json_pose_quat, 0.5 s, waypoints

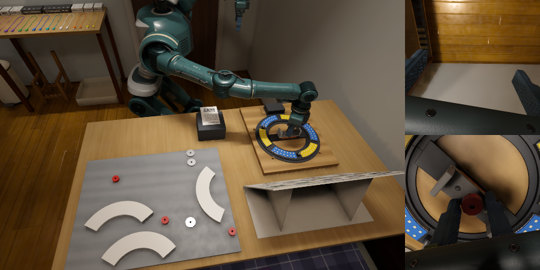R 619 -408 64, 0 0 -100, 37 93 0, 32. L 389 151 265, 0 0 -100, 0 100 0, 110. Base. Camera 277 -1088 792, -3 65 -76, 100 6 1
{"right": {"position": [0.619, -0.408, 0.064], "rotation": [0.001, 0.187, 0.982, -0.002], "gripper": 0.032}, "left": {"position": [0.389, 0.151, 0.265], "rotation": [0.000, -0.001, 1.000, 0.000], "gripper": 0.110}, "base": [0.000, 0.000, 0.000]}

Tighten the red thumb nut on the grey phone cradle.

{"right": {"position": [0.619, -0.409, 0.064], "gripper": 0.000}, "left": {"position": [0.389, 0.150, 0.266]}}
